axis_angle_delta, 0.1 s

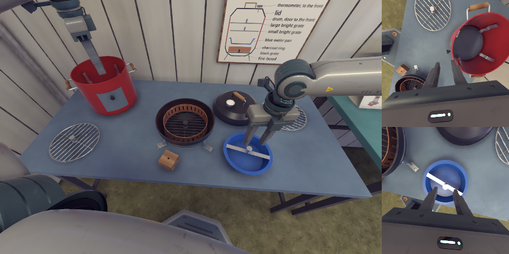R 472 -117 121, 0 0 -100, 34 -94 0, 50. L 530 494 276, 0 -1 -100, 70 71 0, 36. Camera 127 23 581, 59 17 -79, 28 -96 0

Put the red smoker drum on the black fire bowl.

right position: 0.0 0.0 0.0
left position: 0.2 3.9 -1.6; rotation: 0.09 0.04 -0.99 4.5
